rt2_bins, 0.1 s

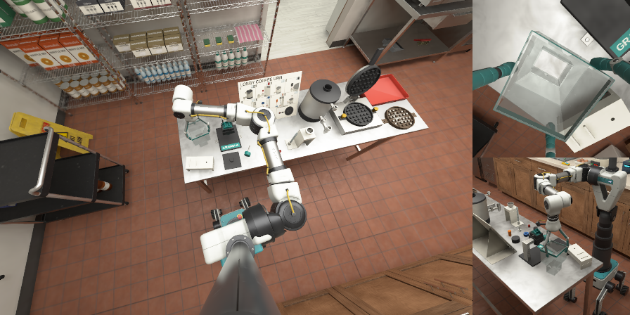R 652 35 152, 0 0 -100, -99 -11 0, 115, tips 0 -58 199, 58 32 200, -59 32 200. Camera 94 -23 1004, 34 -12 -93, -33 -94 0

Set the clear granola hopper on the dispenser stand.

0 128 127 134 128 127 122 110 128 128 128 128 128 128 128 128 128
